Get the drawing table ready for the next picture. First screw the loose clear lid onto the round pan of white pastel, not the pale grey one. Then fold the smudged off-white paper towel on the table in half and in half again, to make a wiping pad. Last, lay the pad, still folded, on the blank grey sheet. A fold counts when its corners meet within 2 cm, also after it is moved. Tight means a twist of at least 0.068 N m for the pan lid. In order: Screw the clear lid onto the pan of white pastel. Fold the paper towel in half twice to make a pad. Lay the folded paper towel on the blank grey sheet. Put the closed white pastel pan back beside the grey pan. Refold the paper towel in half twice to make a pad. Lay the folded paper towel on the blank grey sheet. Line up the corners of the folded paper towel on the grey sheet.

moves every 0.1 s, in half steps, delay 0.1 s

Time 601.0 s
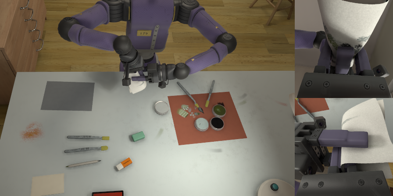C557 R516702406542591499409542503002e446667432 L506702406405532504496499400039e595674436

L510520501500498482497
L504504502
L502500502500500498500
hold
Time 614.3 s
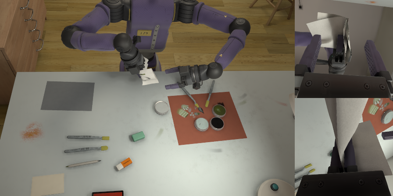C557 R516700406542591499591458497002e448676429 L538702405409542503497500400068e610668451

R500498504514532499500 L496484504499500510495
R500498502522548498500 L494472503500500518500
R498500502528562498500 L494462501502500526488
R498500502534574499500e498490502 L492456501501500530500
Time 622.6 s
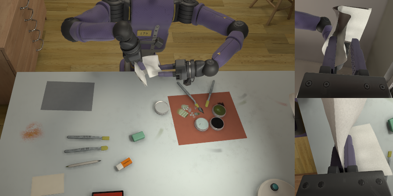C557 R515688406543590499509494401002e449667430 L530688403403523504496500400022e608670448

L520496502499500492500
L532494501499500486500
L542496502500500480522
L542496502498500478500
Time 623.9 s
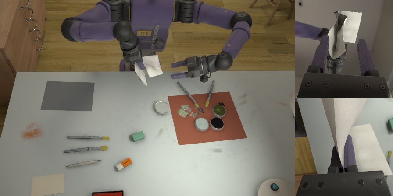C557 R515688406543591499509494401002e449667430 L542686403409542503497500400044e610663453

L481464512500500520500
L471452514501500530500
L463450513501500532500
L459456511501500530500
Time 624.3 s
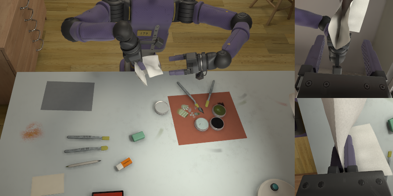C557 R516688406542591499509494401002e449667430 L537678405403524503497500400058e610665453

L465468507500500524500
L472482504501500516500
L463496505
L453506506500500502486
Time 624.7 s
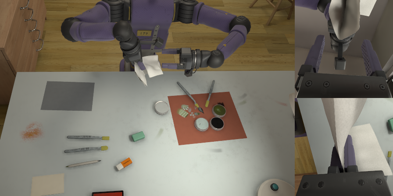C557 R515688406542591499509494401002e449667430 L529672406400509504496500400058e609667450

L449510504
L452510502498500500462
L466508501499500492500
L480508500499500484476
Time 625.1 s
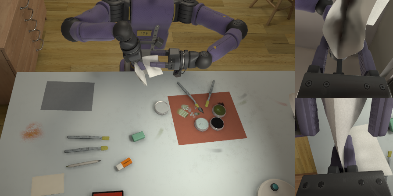C557 R515688406542591499509494401002e449667430 L518674406401510504496500400029e604666445

L492506499500500482500
L500508500500500482500
L506514501500498478500
L510522501498498474500
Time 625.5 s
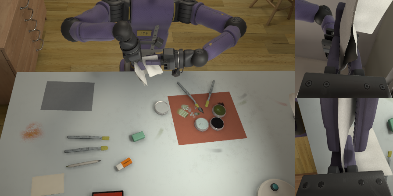C557 R515688406542591499509494401002e449667430 L517676405403524504496500400013e602661445

L514526501498500474500
L514528501498500476500e486474501
L514530501499500484500
L512530503
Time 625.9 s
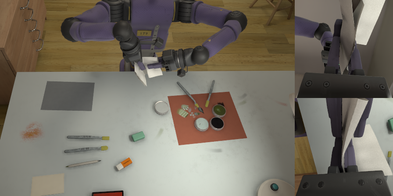C557 R515688406543590499509494401002e449667430 L520683405409541503497500400012e600656446

L506532503
L500532502
L494528503
L492524505
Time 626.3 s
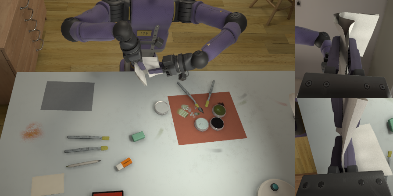C557 R515688406543590499509494401002e449667430 L521689405409542503496500400012e601659445

hold
L498506504
hold
hold
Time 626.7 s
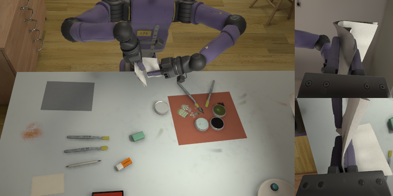C557 R515688406541591499509495401002e449667430 L520692405409542503497500400013e601660444

hold
hold
hold
L506498503
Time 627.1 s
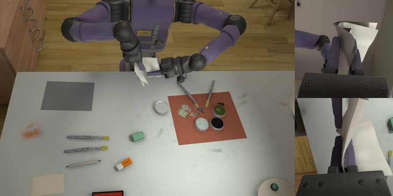C557 R515688406542591499509494401002e449667430 L520692405409542503496500400013e601660444

L512496501500500500494
L510494501500500500494
L504494502500500500494
L502496502500500498495
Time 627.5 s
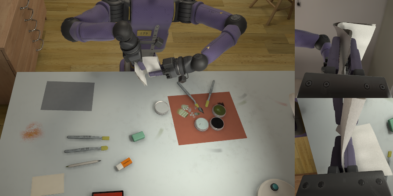C557 R515687406543590498509494401002e449667430 L522692405409542503496500400007e602660445

hold
L502496500
L502496498498498498500
R499500506 L502496498498498496500
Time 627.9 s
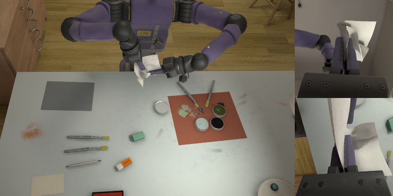C557 R515687406543590498508494401002e449667430 L522691405410543504496500400003e601659445

L504494500499498494500
L510490499499498486500
L516486499500498478500
L516484497498498476500
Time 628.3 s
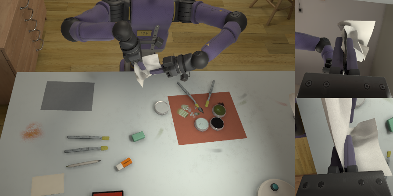C557 R516687406544590498508493401002e449667430 L523691405414551504495500400003e599654446

L516484497498498478500
L516486497499498484500
L514488497499498490500
hold
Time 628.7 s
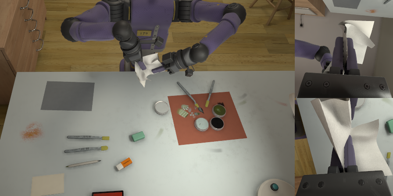C557 R516687406545589498508493401002e449667430 L525689405423563504495500400003e596649447

hold
hold
L506496499499498508500
L502500498499498516537
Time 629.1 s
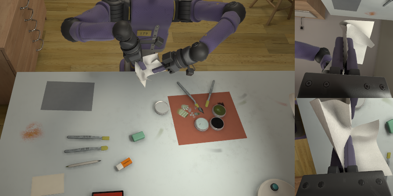C557 R516687406544590498508493401002e449667430 L525689405423564504495500400003e596649447

L502500498499496516500
L502500498501496510500
L498500504501500506500
L498500504500500504530
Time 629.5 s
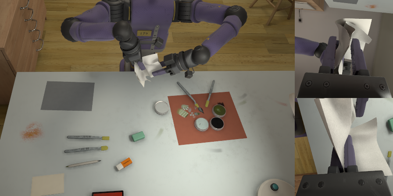C557 R515687406543590499509494401002e449667430 L524689404417556503496500400037e599653446

hold
L502500502500500502514
L514498503499500508500
L530494505499500512500
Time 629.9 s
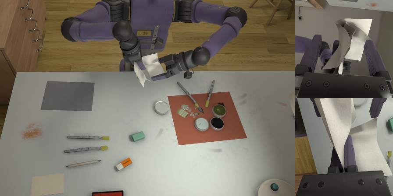C557 R515687406543590499509494401002e449667430 L525689404416554503496500400068e601654447

L548494506501500514500
L558492505501500514500
L556492503501500512500
L546494504501500508500
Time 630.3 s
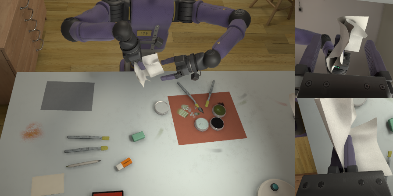C557 R515687406543590499509494401002e449667430 L536688405411545503496500400068e608660452

L526496504500500504500
hold
L498498502
hold
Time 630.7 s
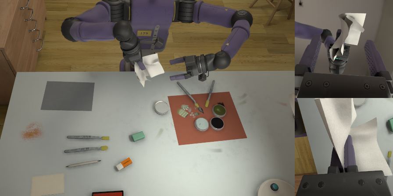C557 R515687406542591499509494401002e449667430 L541688405409542503497500400068e610661454

hold
hold
R500498502508518501500 L494490503500500504500
R500500502518538500500 L486476503501500510500
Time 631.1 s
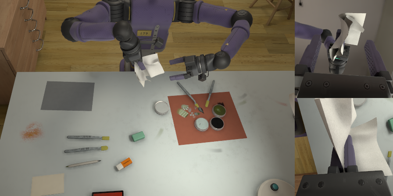C557 R515687406542591499503497400002e449666430 L540687405409541503496500400068e610661454

R500500502526558498500e502488502 L476462504500500520500
R498498502534574499500 L466454503500500526500
R498498504538584499500 L457460504502500526500
R498498504540588499500 L451470506502500524500
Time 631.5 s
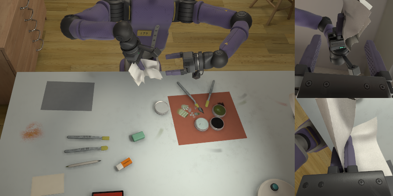C557 R515688406542591499452521415002e449664431 L533678405403525504496500400068e609663452

R500498502540590497500 L449480506500500522500
R500500502540590497500 L453486504500500520500
R500500504538582499500 L465490505501500514500
R500498504534572499500 L474494504499500508500
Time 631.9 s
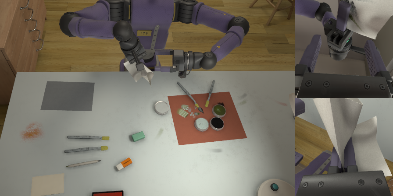C557 R515688406542591498413540472002e448662432 L523675406401511504496500400068e606666447

R500498502524554498500e502486504 L467506505500500504500
R498498502516534499500 L459516505
L457520504
R500500502502504500500 L459518505500500500494
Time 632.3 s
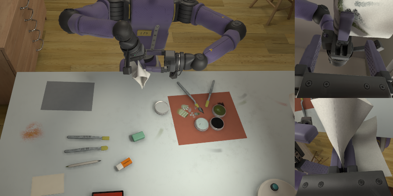C557 R515687406542591499409542503002e448660433 L515678406400509504496500400068e603668443

L466514503
L472512504498500500480
L478510504
L482508504500500500486
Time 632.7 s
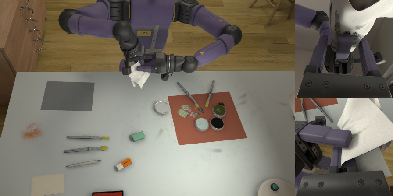C557 R515688406542591499409542504002e448660433 L508681406400509504496499400048e599669439

L482510504
L484514505500500498503
L492522503499500488500
L500528502500500478500e484466497
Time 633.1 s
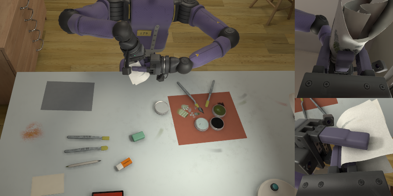C557 R515688406542591499409542504002e448660433 L505685406401513504496500400038e597669438

L504534502498500472500
L508538503499500470500
L512536503499500468500
L516532503499500470494
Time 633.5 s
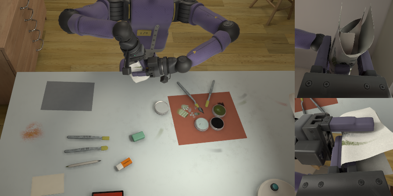C557 R515688406542591499409542503002e448660433 L506693406406535504496500400038e593660438

L516528503500498482500
L514522503501498494496
L508512503
hold
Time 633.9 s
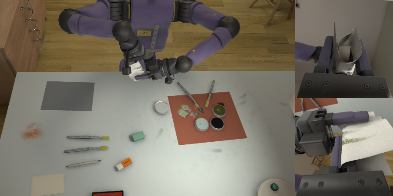C557 R515688406542591499409542503002e448660433 L509698406409542503497500400034e593659439

hold
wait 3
L504500502500500500490
L508500503500500500490
L506500503500500500490
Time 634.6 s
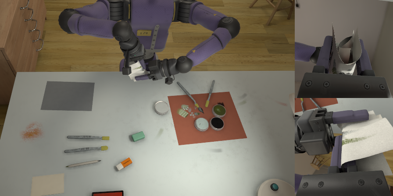C557 R515688406542591499409542503002e448660433 L509698406409542503497500400032e594659439

L504500502498502500490
L504498504498500500490
L502498504500500500490
L502498502500500500491
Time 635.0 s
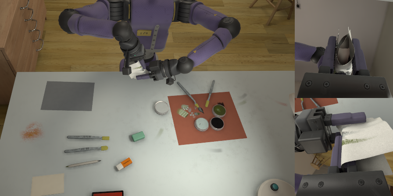C557 R515688406543591499410543503002e448660433 L510698406409542503496500400017e594659439

L502496502500500500492
L502496502500500500495
hold
hold
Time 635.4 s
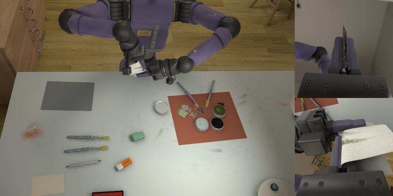C557 R515688406543590498410543504002e448660433 L510697406409542504496500400004e594659439

R500498504500500502511
R502496504
hold
R504494502
R506494503
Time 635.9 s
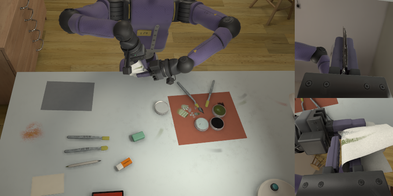C557 R516687406542591498409542504013e449659433 L510697406409542504496500400004e594659439

R508494503
R506492503
R498482504
R488470505
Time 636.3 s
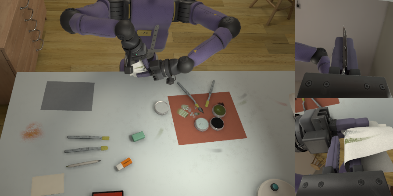C557 R517686406542591498409542504013e449658433 L510697406409542503496500400004e594659439

R478458504
R474450504
R474446504
R476450504504506498512
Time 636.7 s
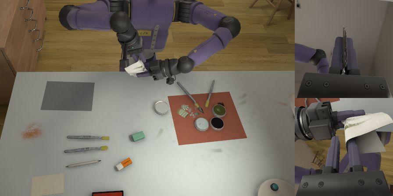C557 R512676406542591498409542504013e448655435 L510697406409542504496500400004e594659439

R486470503518538500500
R496490502534574499532
R500498502542590500500
R500500504542592500534
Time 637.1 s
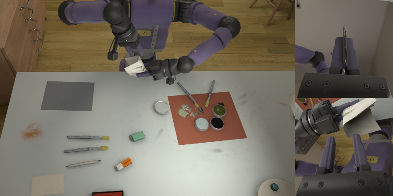C557 R509670406543590499419539545041e448652437 L510697406409542504496500400004e594659439

R500500504542592500500
R498500504542592498500
R498500502542592498500
R500500502540586499500e505484508
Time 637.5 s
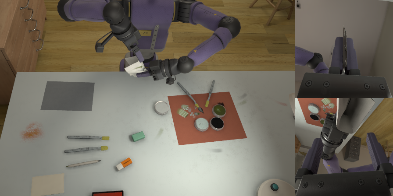C557 R508671406542591498463519591068e447650439 L510697406409542504496500400004e594659439

R500500504524552500500
hold
R500500502502502500500
hold
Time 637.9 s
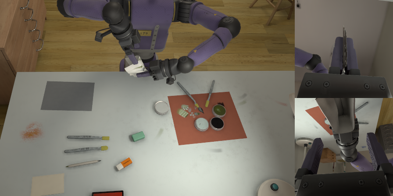C557 R508671406542591498504500600068e447648440 L510697406409542504496500400004e594659439

hold
R502498504
hold
R502498504
R504498504
hold
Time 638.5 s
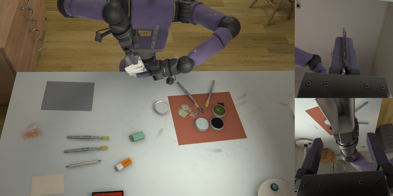C557 R508671406542591499504499600068e448648440 L510697406409542504496500400004e594659439

hold
hold
R504516502 L500500504
R510532501
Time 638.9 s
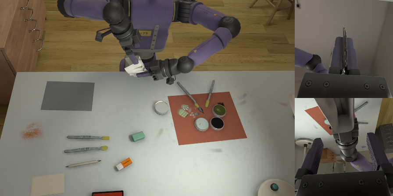C557 R509672407542591499504500600068e447649440 L510698406409542504496500400004e594659439

R514542501
R518548504498500500482
R520548504
R518542502500500500460
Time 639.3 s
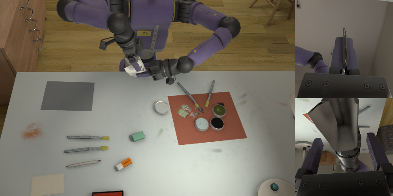C557 R512683406542591498504500600066e447652438 L510698406409542504496500400004e594659439

R514530501500500500460
R510516503500500500461
R508506505
R508502503500500500490
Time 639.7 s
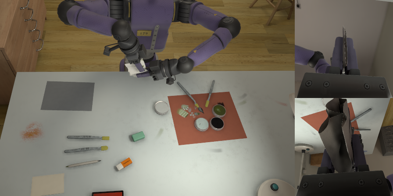C557 R515687406542591498504500600014e448653437 L510698406409542503496500400003e594659439

R508500503500500500493
R506498503500500500493
R506498503500500500493
hold
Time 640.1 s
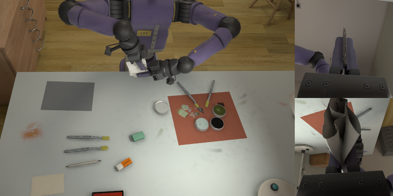C557 R516687406542591499504500600006e449653436 L510698406409542503496500400003e594659439

hold
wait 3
L498498504500500500527
hold
L500498502
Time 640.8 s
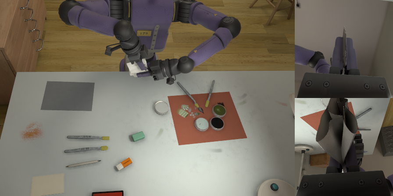C557 R516687406542591499504500600005e449652436 L510697406409542503496500400011e594659439

L500498502
R500500502500500498495
hold
L502498504500500500530
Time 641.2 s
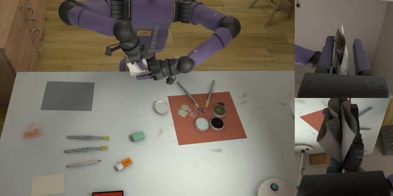C557 R516687406543590499504500600002e448653436 L510697406409542504496500400030e594659439

hold
L502498502
hold
L506498503500500500508
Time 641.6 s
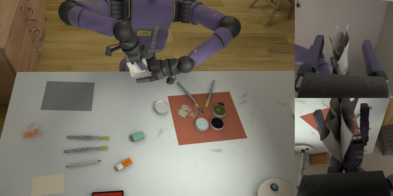C557 R516687406543590499504500600002e448653436 L510697406409542504496500400060e594659439

L512494503
L522488502
L532486501
L528488502
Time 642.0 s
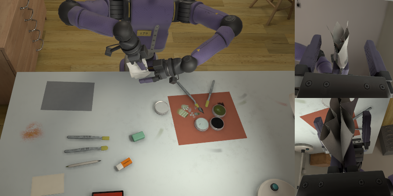C557 R516687406543590499504500600002e448653436 L515695406409542504496500400068e597658442

hold
L502498502
hold
hold
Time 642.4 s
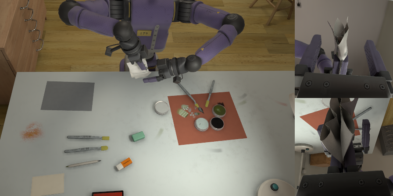C557 R516687406543590499504500600002e448653436 L516695406409542504496500400068e598658442

R494500503 L510494503
R482504504498500502500 L522488504
R464512503496500504500 L538482503
R444520501492502503500 L550478500498500500500
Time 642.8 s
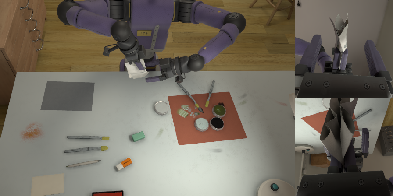C557 R511689406542591497504501600002e445654438 L521692406409542503496500400068e601657445

R424532499479504508500 L550480500496502498500
R408544496467506515500 L544486500492504495500
R396552493456506518500 L532498497479510490500
R388556492452506520500 L521510494463520483500
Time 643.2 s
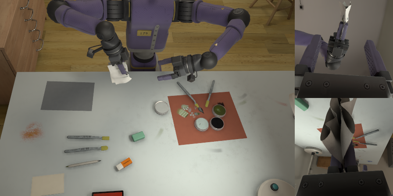C557 R492698405533591474506525597002e431663450 L531690405411546503492492401068e604656450

R386556492450508522500 L511520491452528478500
R388556492450510522500 L503526490446534475500
R388554492450510522500 L501528490446538473500
R388552492450508522500e492580614 L503528488448542471500
